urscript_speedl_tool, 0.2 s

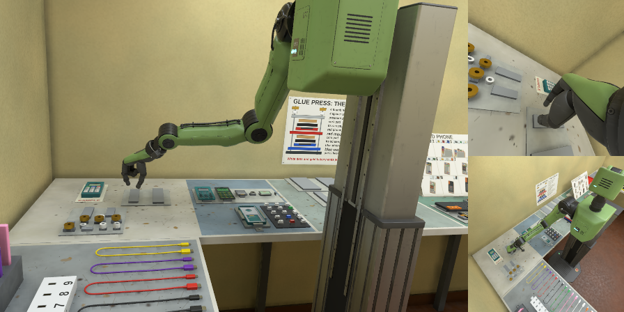R -317 394 1149, -10 98 15, -97 -13 22, 12, tips 15 28 125, 15 65 126, 6 44 74, -10 40 66. Base. Camera 478, 2 23 97, 100 -7 0

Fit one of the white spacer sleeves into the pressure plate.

speedl(in_tool([0.214, 0.062, 0.011, 0.21, 0.20, -0.06]), a=5)
rq_move(226)
set_thumb([0.000, 0.000, 0.000])
set_index([0.000, 0.000, 0.000])
set_middle([0.000, 0.000, 0.000])
set_ring([0.000, 0.000, 0.000])
set_base([0.000, 0.000, 0.00])
